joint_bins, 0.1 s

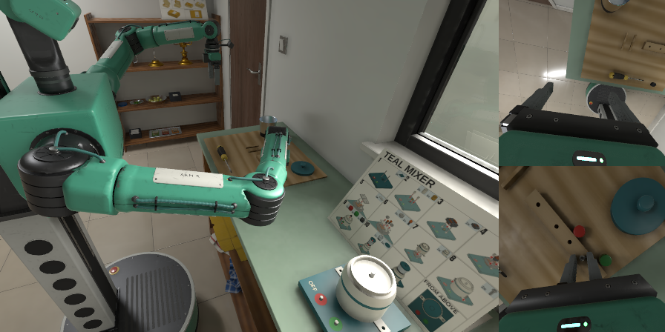R joints 78 17 -88 77 79 -68 1, 688 24 38, 16 27 -95, 86 -50 0, 21. L joints 134 64 -121 95 108 -98 26, 553 459 313, 0 0 -100, 0 -100 0, 110. Torso joints 603. Base. Camera 275 -729 647, 30 76 -57, 94 -35 3

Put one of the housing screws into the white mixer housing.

128 128 128 128 128 128 128 20 128 128 128 128 128 128 128 255 128 128 128 128
